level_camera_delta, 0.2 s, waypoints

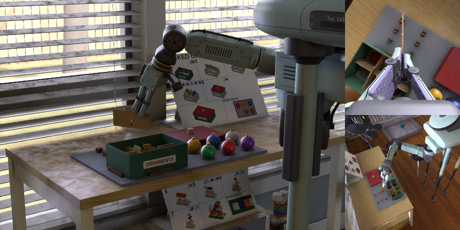R -98 394 1685, -42 89 20, 41 -1 91, 2. Base. Camera 558, 0 24 97, 100 0 0

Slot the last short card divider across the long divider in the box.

R533502455499531499498 B500500500
